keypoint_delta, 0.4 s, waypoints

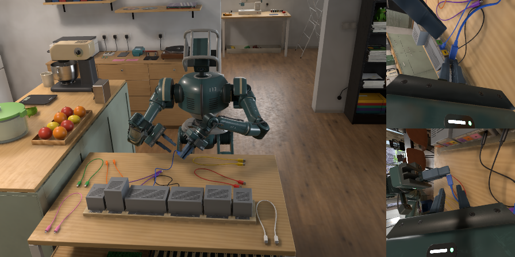R -134 820 1485, 77 59 -24, -64 72 -27, 28. L -80 843 1441, -65 70 -29, 64 71 29, 7. Base. Camera 1020, -2 44 90, 100 4 0

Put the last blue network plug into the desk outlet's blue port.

R533524481501500503502499501 L500500500496495498505505502 B500500500
